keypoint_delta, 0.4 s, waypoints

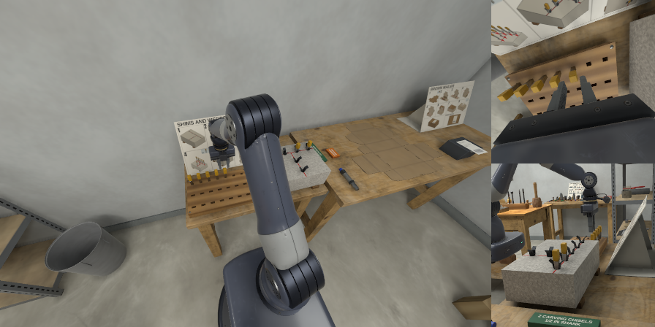R -107 604 541, -1 100 0, 96 0 26, 28. Base. Camera 699, 0 74 68, 100 0 0

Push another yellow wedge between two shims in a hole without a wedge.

R502527502500500500500500500 B500500500
